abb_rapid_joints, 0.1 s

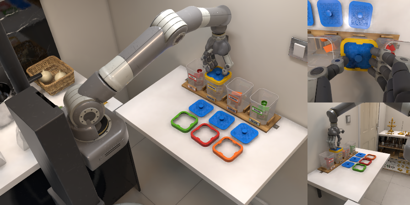R joints 19 60 32 64 -52 75 -97, 764 -30 178, 1 0 -100, 1 100 0, 53, tips 0 -39 176, 30 38 178, 0 37 178, -30 38 178. Torso joints 907. Camera -301 -829 1193, 46 58 -67, 71 -70 -11
MoveAbsJ [19.1,60.0,32.4,64.1,-52.2,75.0,-96.8], vmax, fine, tool0;
g_MoveTo 53.0;
Set_thumb [0.0,-38.8,176.1];
Set_index [30.3,37.7,178.1];
Set_middle [0.0,37.5,178.0];
Set_ring [-30.3,37.6,178.3];
Set_torso [907.4];

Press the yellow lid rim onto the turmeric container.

MoveAbsJ [19.0,60.1,32.4,64.2,-52.2,74.8,-96.7], vmax, fine, tool0;
g_MoveTo 76.3;
Set_thumb [0.0,-50.8,176.0];
Set_index [30.3,48.9,178.0];
Set_middle [0.0,48.9,177.6];
Set_ring [-30.3,48.8,178.2];
